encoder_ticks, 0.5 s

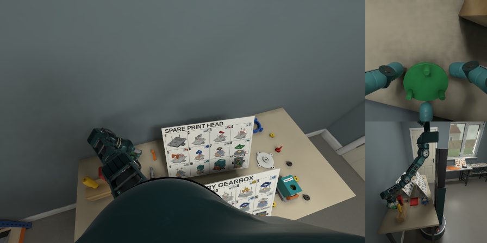R joints -31 40 34 -30 -98 -50, 493 182 27, 1 2 -100, 12 99 2, 66, tips 0 -41 153, 36 21 153, -35 20 153. Torso joints 822. Base. Camera 100 -16 856, 55 -13 -82, -23 -97 0
1700,2503,2429,1702,932,1481,66,0,-41,153,36,21,153,-35,20,153,822,0,0,2048

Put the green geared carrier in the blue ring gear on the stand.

1700,2510,2406,1703,946,1489,56,0,-35,153,32,18,153,-30,17,153,822,0,0,2048
